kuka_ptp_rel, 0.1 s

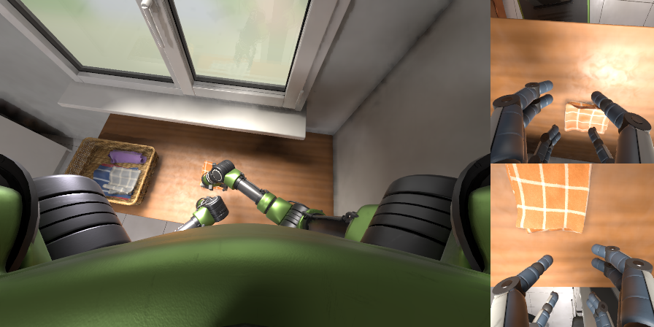R joints -52 3 78 30 -56 131, 314 148 116, -5 -5 -100, 1 -100 5, 57, tips 0 -38 145, 12 37 146, -12 36 146. L joints -50 -33 108 -32 -94 -45, 217 155 115, 12 -10 -99, 19 98 -8, 57, tips 0 38 146, 12 -37 147, -12 -37 146. Torso joints 809. Base. Head 0 69. Camera 87 2 1039, 36 0 -93, 0 -100 0

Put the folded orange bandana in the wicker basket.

R: PTP_REL {A1 -0.08, A2 -0.22, A3 1.10, A4 -0.33, A5 -0.73, A6 0.60}
R: GRIP(58.0)
L: PTP_REL {A1 -0.01, A2 -0.17, A3 0.76, A4 -0.02, A5 -0.51, A6 -0.30}
L: GRIP(57.9)
SET_torso({t1 -8.7})
